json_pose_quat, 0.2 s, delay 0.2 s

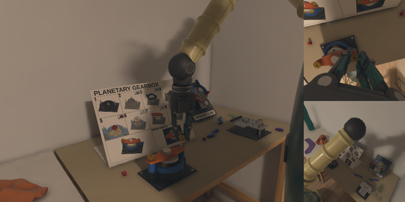R 514 -235 127, 1 -2 -100, -78 -62 0, 22. Base. Camera 198 386 431, 56 -79 -26, -82 -57 -3
{"arm": {"position": [0.514, -0.235, 0.127], "rotation": [0.005, 0.901, -0.433, 0.007], "gripper": 0.022}, "base": [0.000, 0.000, 0.000]}

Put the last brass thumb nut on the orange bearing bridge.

{"arm": {"position": [0.514, -0.235, 0.118], "rotation": [0.001, 0.903, -0.429, 0.004], "gripper": 0.000}}
